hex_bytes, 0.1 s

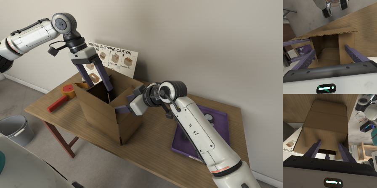R -66 407 385, -61 66 43, -57 1 -82, 76. L -177 373 461, 31 94 -13, -78 33 54, 128. Base. Camera 642, 2 67 74, 100 -3 0

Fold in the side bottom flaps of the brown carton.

81A80185A7FB81E8076898097DB8B17517FB80F005800800800
